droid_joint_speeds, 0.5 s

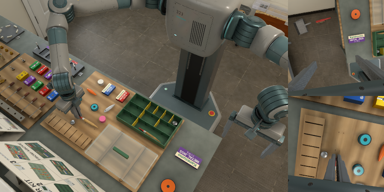R joints 97 38 -114 88 -84 71 -46, 668 -271 29, 0 0 -100, -100 -6 0, 5. L joints 105 69 -83 113 -77 107 -134, 494 422 259, 0 0 -100, 0 -100 0, 128. Torso joints 652. Base. Camera 975 352 1053, -46 -34 -82, -57 82 -1

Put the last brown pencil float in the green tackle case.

[0.16, -0.09, 0.01, 0.22, 0.06, 0.09, 0.28, 0.95, 0.00, 0.00, 0.00, 0.00, 0.00, 0.00, 0.00, 0.00, 0.000, 0.000, 0.000, 0.000]
